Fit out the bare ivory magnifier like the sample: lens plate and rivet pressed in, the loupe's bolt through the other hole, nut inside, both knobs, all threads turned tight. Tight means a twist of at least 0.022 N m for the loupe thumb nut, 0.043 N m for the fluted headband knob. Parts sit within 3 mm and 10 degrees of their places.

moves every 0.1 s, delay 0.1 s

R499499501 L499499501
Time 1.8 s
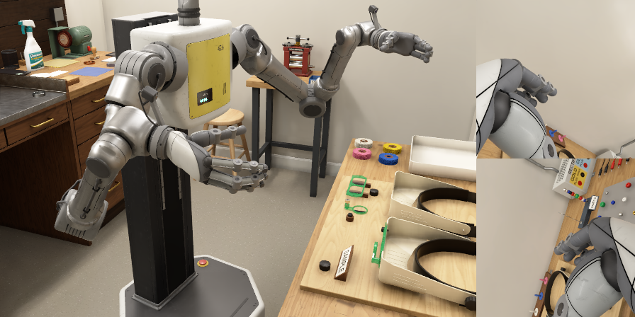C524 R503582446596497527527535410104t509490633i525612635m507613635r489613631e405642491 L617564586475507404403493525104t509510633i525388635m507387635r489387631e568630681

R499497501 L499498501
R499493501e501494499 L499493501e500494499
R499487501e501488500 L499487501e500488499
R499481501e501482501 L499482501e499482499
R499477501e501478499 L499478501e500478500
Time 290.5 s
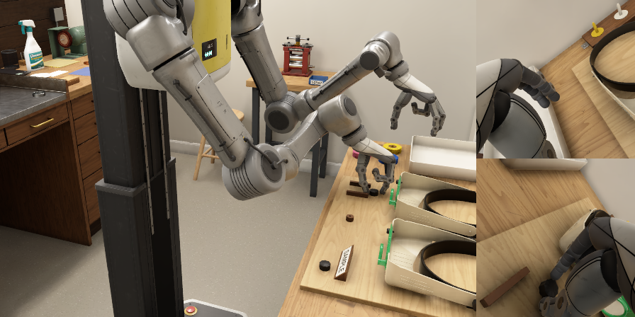C524 R588644526500599483600500499013t515530634i516572636m507547580r489543571e505604468 L617610550500600500407500536085t510500634i526399635m507398635r489457572e533612591

Rt501505500i501491499
Rt501505500i501490499
Rt501505499i501492498m500500499
Rt501510497i502487496m500500497r500500498
Rt502516495i503483494m500500496r500500497
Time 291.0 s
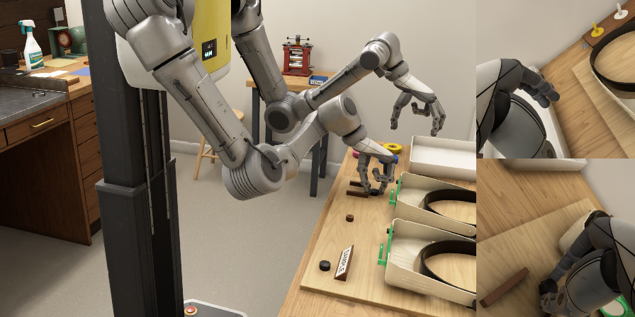C524 R588644526500599483600500499008t516533635i517567637m507547580r489543571e505604468 L617610550500600500407500536085t510500634i526399635m507398635r489457572e533612591

Rt502516494r500500497
Rt501515495m500500497r500500497
Rt501514495i502483494m500500497r500500497
Rt501514496m500500497r500500497
Rt501514496m500500497r500501497
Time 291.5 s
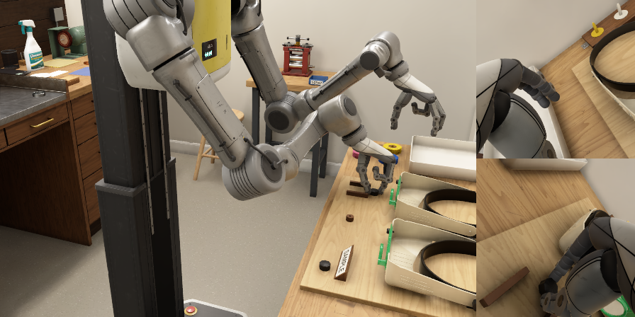C524 R588644526500599483600500499007t516534634i516566636m507548574r489544566e505604468 L617610550500600500407500536085t510500634i526399635m507398635r489457572e533612591

Rt501515496m500500497r500501497
Rt501515496m500500497r500501497
R498499500t501515496m500500497r500501497
R498493500t501515495m500500497
R499486499t501515495i502485495m500501497r500501499
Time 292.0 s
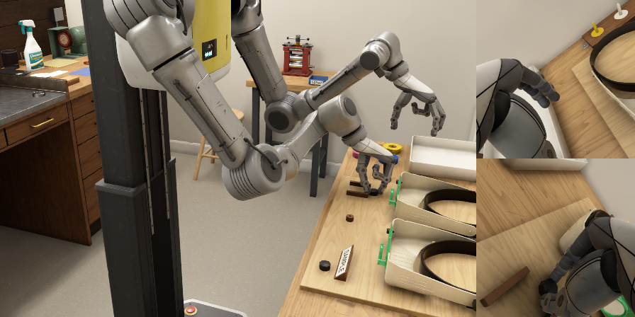C524 R588644526500599483600500499007t516534634i517566636m507548570r489545561e505604468 L617610550500600500407500536085t510500634i526399635m507398635r489457572e533612591

R498477498t501515495r500501499
R495471495t501515496
R487464483t501515496
R478461470t501515496e494500474 L498499498
R473463459501500500500t501516495e489502466 L495500489e500500498
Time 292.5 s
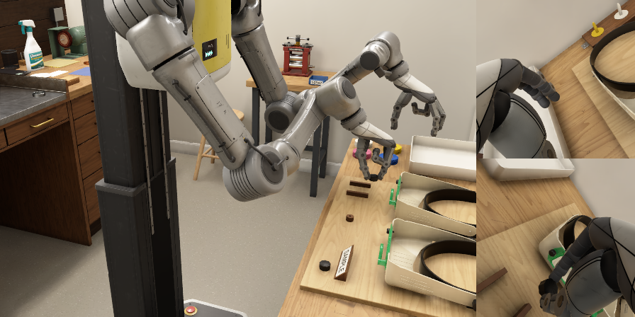C524 R585630522500599483600500499008t516534634i517566636m507549567r489546560e506603466 L617610550500600500407500536085t510500634i526399635m507398635r489457572e533612591

R473467452502500500500t501516495e483503461 L493501477e503499500
R478473444505501500500t501515495e481499451 L490503464e505498497
R483477440509501500500t501515496e476496446 L488503455e508497494
R485480437510500500500t501515496e469496447 L485504449e508497489
R485480436511500500500t501515496e464495450 L485504448e511496488
